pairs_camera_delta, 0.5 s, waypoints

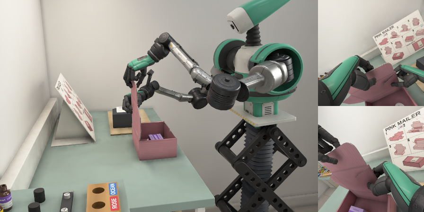R -112 15 1367, 13 62 -77, -98 -2 -18, 1, tips 14 38 123, 23 55 125, 4 54 124, -11 43 56, -22 42 51. L -102 -89 1290, -17 90 40, 97 8 23, 11, tips 15 -33 124, 24 -60 126, 6 -60 125, -10 -39 69, -22 -39 58. Base. Camera 1377, -1 -97 -25

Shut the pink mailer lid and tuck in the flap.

R: position x=-1 y=+2 z=-1 rotation rx=+0.2 ry=+0.2 rz=-1.0 grip=-1 thumb thumb_x=+4 thumb_y=+28 thumb_z=-13 index index_x=-3 index_y=-18 index_z=-8 middle middle_x=+1 middle_y=-14 middle_z=-8 ring ring_x=+0 ring_y=+0 ring_z=+0 little little_x=+0 little_y=+0 little_z=+0 | L: position x=+3 y=-11 z=-3 rotation rx=+0.4 ry=-0.3 rz=+1.4 grip=-9 thumb thumb_x=+0 thumb_y=-8 thumb_z=+0 index index_x=+0 index_y=+1 index_z=+0 middle middle_x=+0 middle_y=+0 middle_z=+1 ring ring_x=+0 ring_y=-1 ring_z=-3 little little_x=+0 little_y=-1 little_z=+1 | base forward=+0 left=+0 turn_left=+0.0
